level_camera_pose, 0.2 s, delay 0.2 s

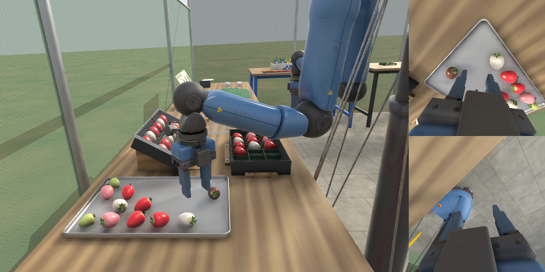R 432 331 1296, 0 100 0, 55 0 83, 71. L -37 345 592, 0 100 1, -84 1 -54, 45. Base. Camera 421, -2 34 94, 100 5 0
R608583574500600500555500583071 L491586398500600501416501446045 B500500500

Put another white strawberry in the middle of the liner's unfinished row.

L485590385500600500438500421045
